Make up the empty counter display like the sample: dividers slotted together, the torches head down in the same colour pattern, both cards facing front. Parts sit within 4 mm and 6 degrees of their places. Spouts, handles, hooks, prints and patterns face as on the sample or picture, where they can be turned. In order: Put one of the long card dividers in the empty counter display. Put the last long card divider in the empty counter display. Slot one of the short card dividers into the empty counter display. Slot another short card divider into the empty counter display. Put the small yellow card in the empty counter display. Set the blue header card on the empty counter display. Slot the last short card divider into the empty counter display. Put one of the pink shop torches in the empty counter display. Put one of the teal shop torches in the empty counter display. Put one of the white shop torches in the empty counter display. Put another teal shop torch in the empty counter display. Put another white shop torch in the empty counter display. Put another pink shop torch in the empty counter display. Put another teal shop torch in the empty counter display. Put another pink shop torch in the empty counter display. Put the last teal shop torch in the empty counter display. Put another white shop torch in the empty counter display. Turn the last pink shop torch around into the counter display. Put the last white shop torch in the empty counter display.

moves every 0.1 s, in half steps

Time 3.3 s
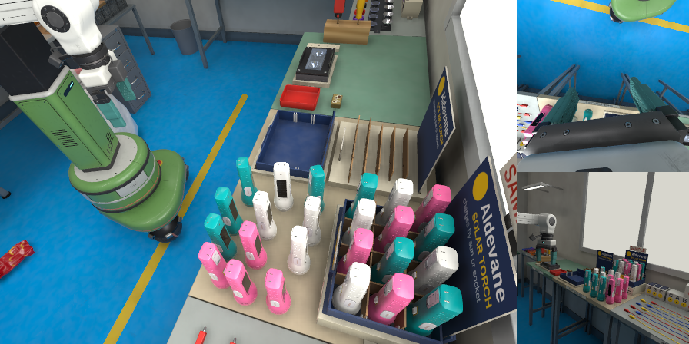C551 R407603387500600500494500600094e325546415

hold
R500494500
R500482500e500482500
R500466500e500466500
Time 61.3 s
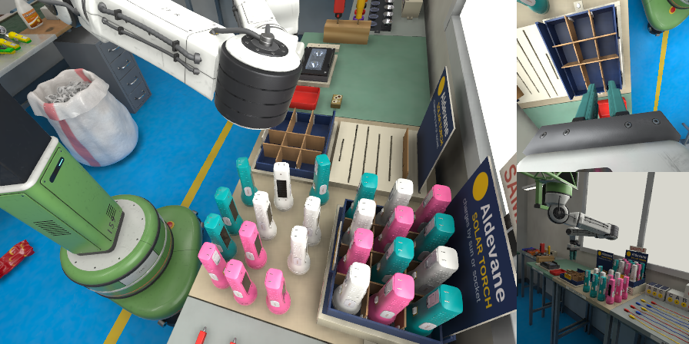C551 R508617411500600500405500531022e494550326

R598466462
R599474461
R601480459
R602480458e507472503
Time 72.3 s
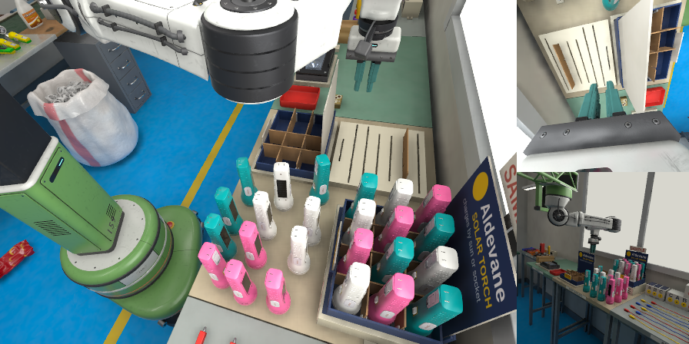C551 R554605390501600504405500531016e494539324

R598538469509500496500
R598542469509500496500
R599538471509500496500
R594540471511500495500e526530545
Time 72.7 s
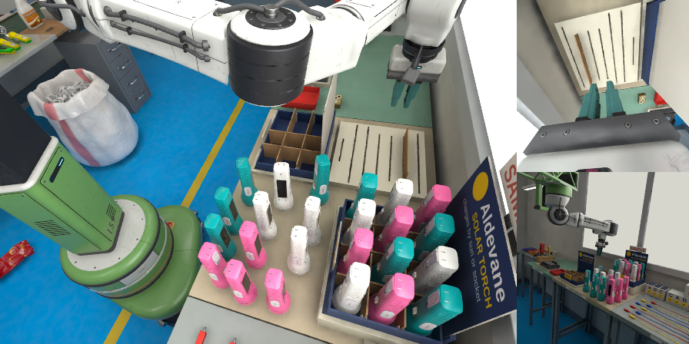C551 R572612384502599510405499531016e499545331

R587548474510500493500e526528548
R562566481508500494500e518538544
R534584493507500495500e506550533
R513596498508500497500e501556526
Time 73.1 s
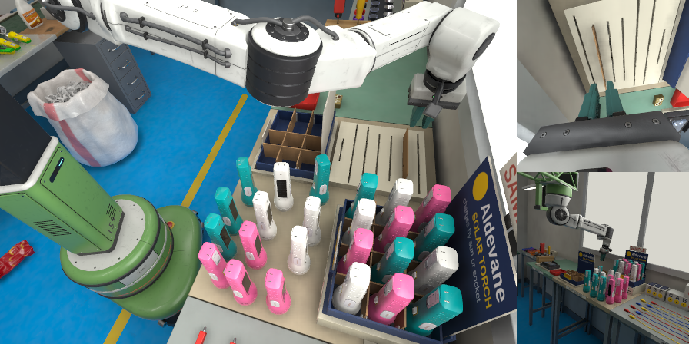C551 R586629380505598517405500531016e503553340

R503594501508500497500e494554519
R501570502
R499544503
R500520500
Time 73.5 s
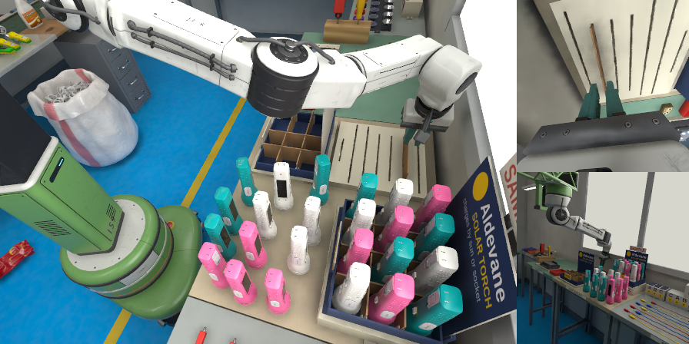C551 R586642380506598520405500531016e502562344

hold
hold
hold
R500510500
R498522501
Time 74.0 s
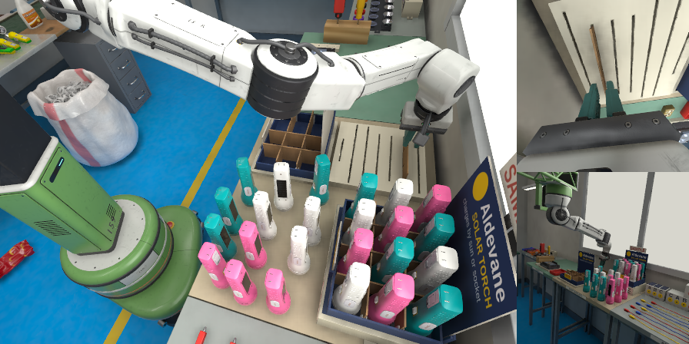C551 R586644380506598520405500531016e502563345

R499536503
R500544500
R500538500
R500524500499500498494
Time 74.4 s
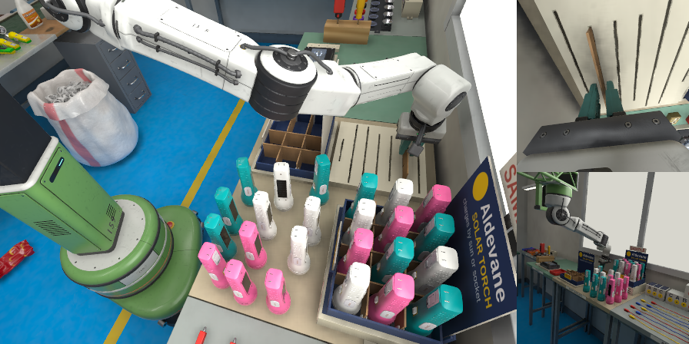C551 R586652380506598520405500531016e502567349

R500512500
R499506498
R500502500
R500500500500500500497
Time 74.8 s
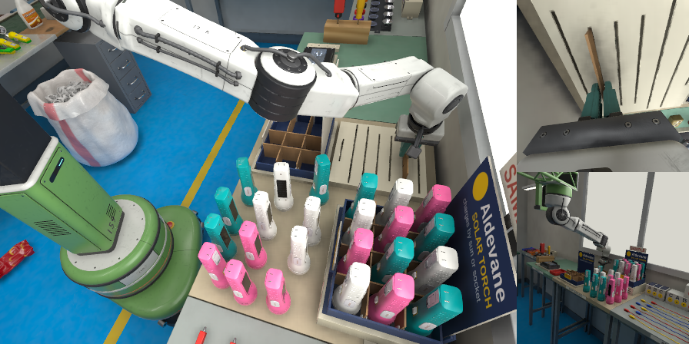C551 R586653380507598520405500531006e502568350

hold
R500498500500500500497
hold
hold
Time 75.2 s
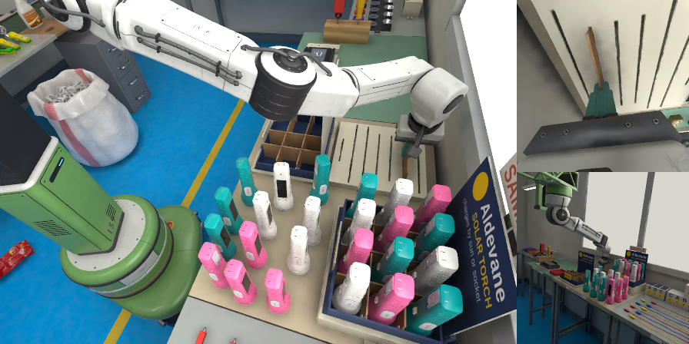C551 R586653380507598520405500531002e502568350

R500486500
R500470500e500480483
R499450498500500500504e501470473
R499434498500502500500e499464467
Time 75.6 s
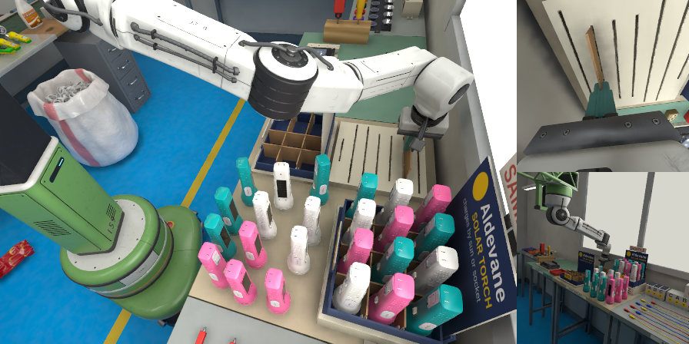C551 R586646380507598519405501531002e502565347

R500412500500514500500e494458460
R501394502503530501500e494450456
R502388499503548501500e491448455
R502390499503562501500e490452461
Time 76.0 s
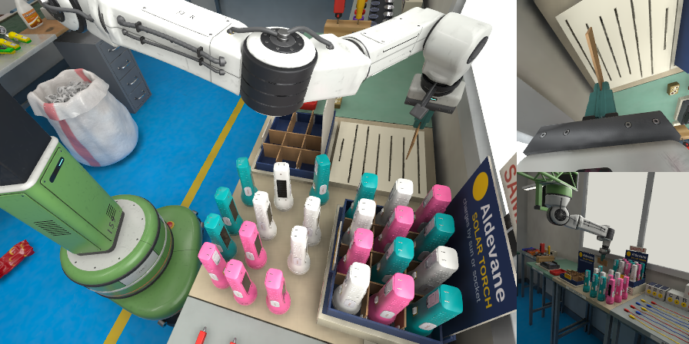C551 R586624380512598518416500555002e501555337

R500390500502568499500e492448467
R495392503502570499500e493446473
R486394512503570498500e493446476
R473400524503570498500
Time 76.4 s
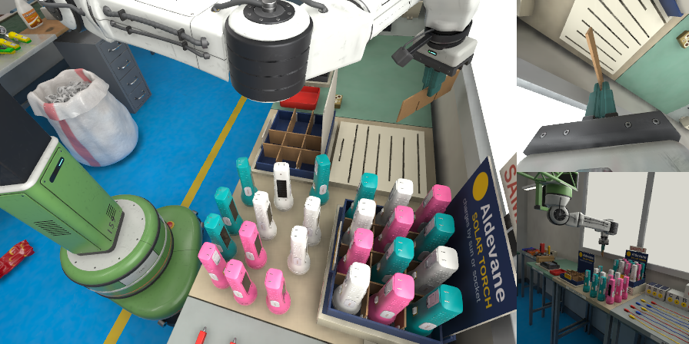C551 R584601381521597510454501589002e499544331

R456416535502570499500
R441434548502570499500
R428456557501570497500e505476504
R421474562501568497500e511482512
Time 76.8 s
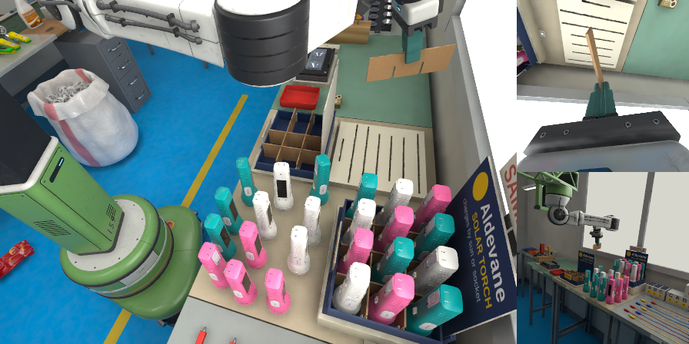C551 R573589390526597500497501600002e498537329

R421490565502558499500e513490518
R426496561500546500500
R443498547500528500500
R463502531
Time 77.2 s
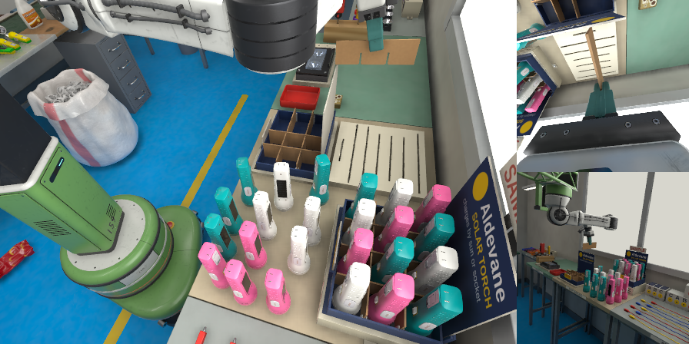C551 R557587403526596491531500595002e501535333

R481502515
R495500506
hold
hold
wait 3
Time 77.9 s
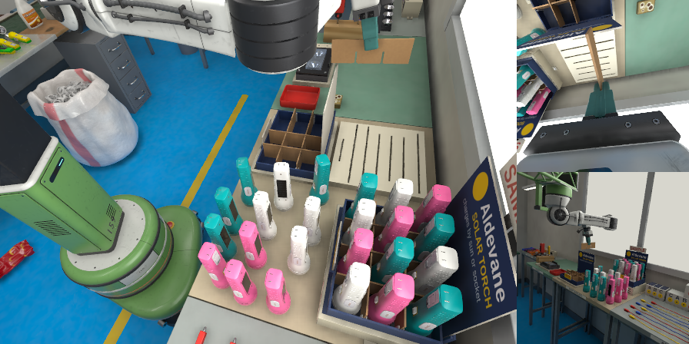C551 R556587405525596492531500595002e501536334

R502500499
hold
R500500500
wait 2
B497501500
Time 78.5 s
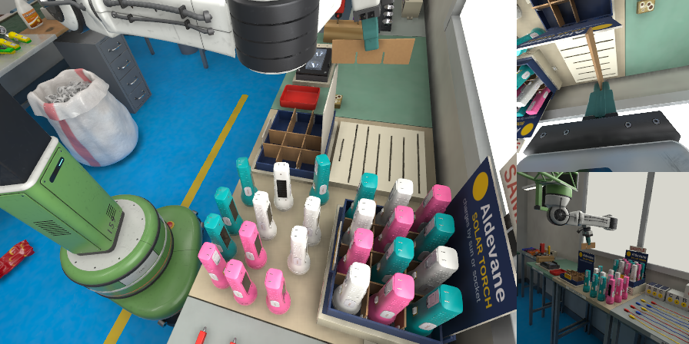C551 R556588405525596492531500595002e501536334

B487505500
B474510500
B462515501
B454518501
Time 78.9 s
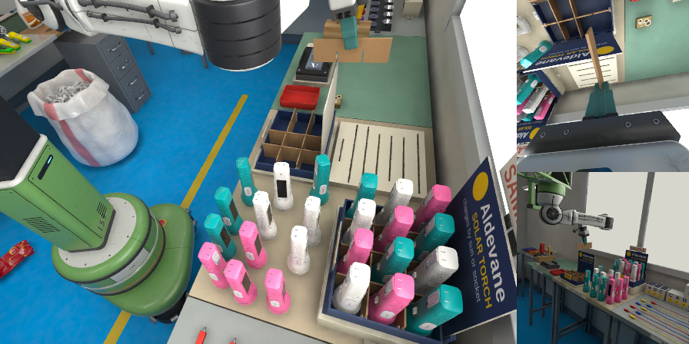C551 R543588409525596492531500595002e491536337

B449520500
B447520500
B449519501
B456517501
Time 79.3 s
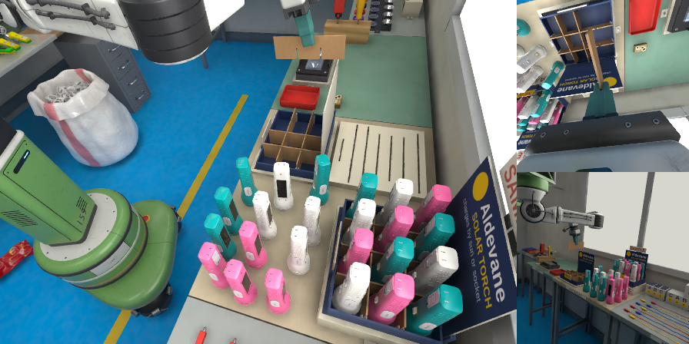C551 R522587416525596492531500595002e468536345

B466514500
B478509500
B490504500
hold
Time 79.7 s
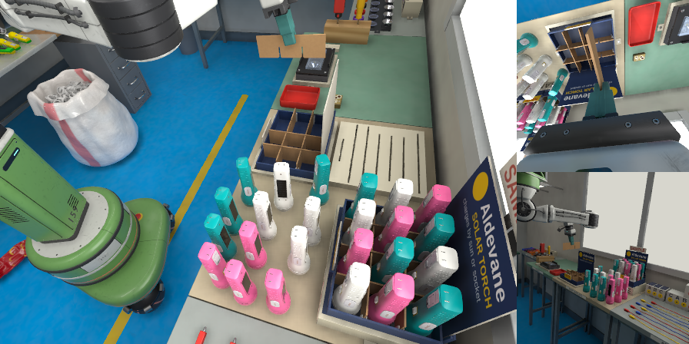C551 R512587419525596492531500595002e457536348

hold
hold
hold
hold
R500512500
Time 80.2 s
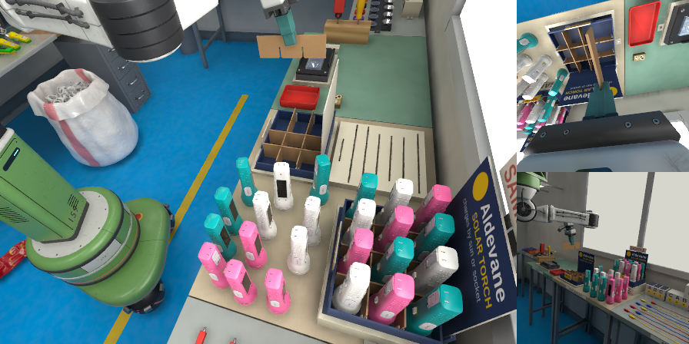C551 R512588419525596492531500595002e457536348

R502530499
R505556497
R507580495e496542498
R507596495e494550499
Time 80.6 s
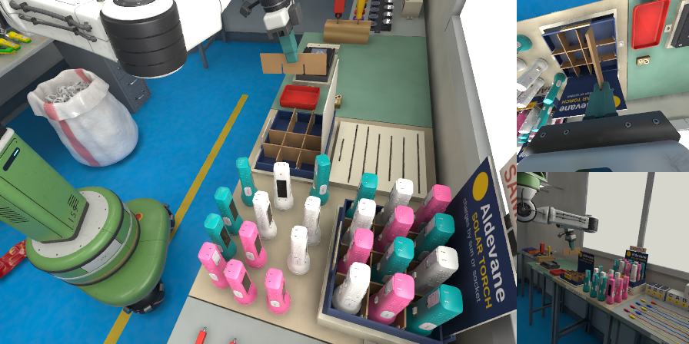C551 R513602419525596491531500595002e457542348

R508602494e492560503
R510602493e492560506
R510604493e491558508
R513598494e494552512
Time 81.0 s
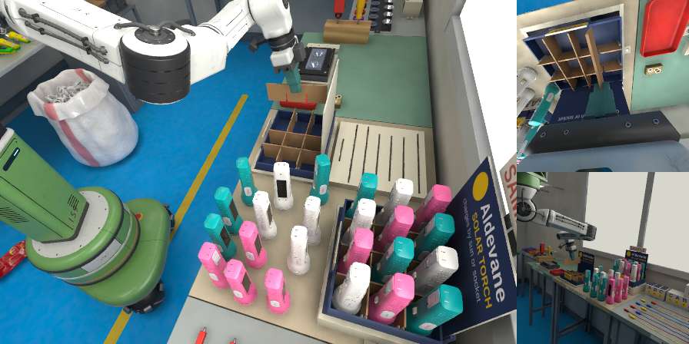C551 R515624417525597491531501595002e455555350

R515586494e495544513
R514564495e496534512
R510538498e498520508
R506516498
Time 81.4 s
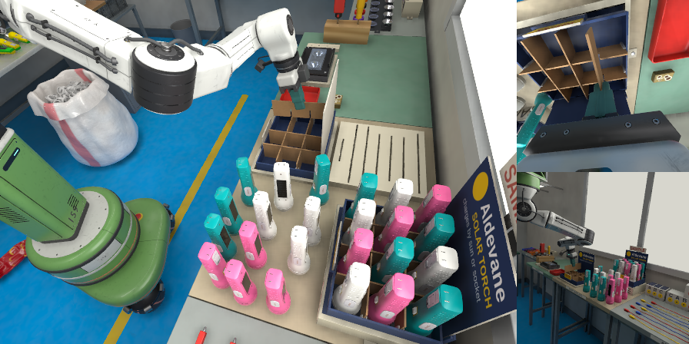C551 R518635417525596492531500595002e455562353

R502504499
hold
hold
R500504500501502502500
R500512500
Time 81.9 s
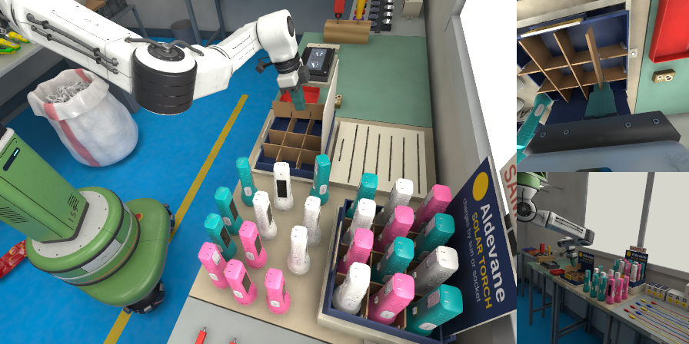C551 R518636416525597492531500595002e455563353

R498518501
R498522501
R500522500
R500520500
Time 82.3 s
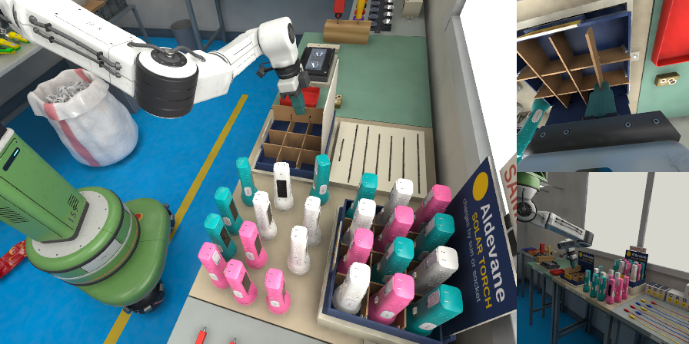C551 R518641417524597492532500595002e454565354

R500516500
R498512501
R497508499
R496508501
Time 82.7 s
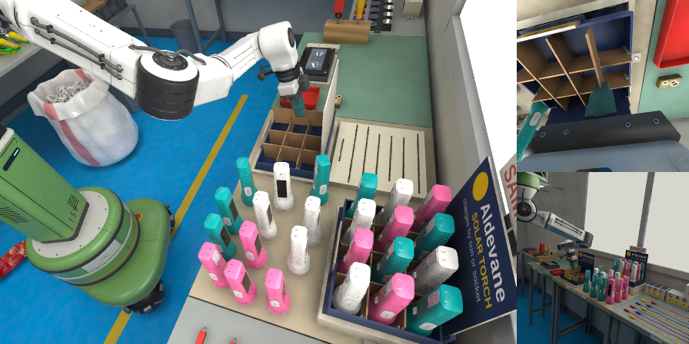C551 R518643417525597492532500595002e454567354

R496506501501498502500
R498506501501498504500
R500508500502500506500
R500510500
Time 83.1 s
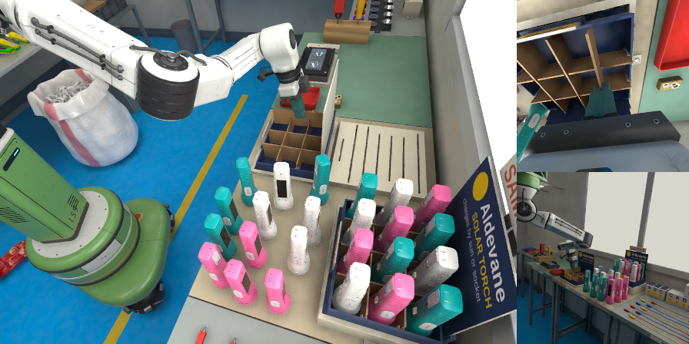C551 R518644417523597492531500595002e454567355

R500514500502500503500
R500518500502500506500e506498508
R500526500
R500532500
